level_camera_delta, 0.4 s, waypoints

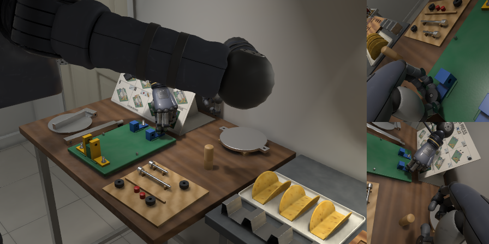R 76 478 1001, -1 100 0, -31 0 95, 14, tips 18 26 107, 18 67 108, 6 44 74, -10 40 66, -21 39 59. L -76 652 1228, 0 100 -1, -32 1 95, 16, tips 18 -30 124, 26 -64 126, 6 -58 124, -10 -43 56, -22 -42 51. Base. Camera 699, 0 46 89, 100 0 0

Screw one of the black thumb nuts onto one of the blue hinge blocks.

R500500500500500500501t500500500m500500499r500500499l500500500 L499500501501488500505t500503500i501496500m499497500r500500500l500500500 B500500500
